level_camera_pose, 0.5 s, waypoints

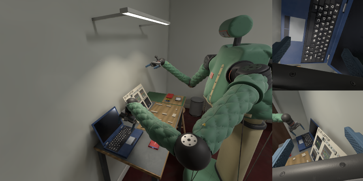R 144 296 1374, -73 14 -67, -68 -2 73, 110. L -117 613 775, -30 95 7, -85 -30 44, 110. Base. Camera 771, -2 38 92, 100 6 0
R536574593427514433432498573110 L471653444470595507415470544110 B500500500

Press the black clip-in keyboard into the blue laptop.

R536574594 L473649443465593508417465544110
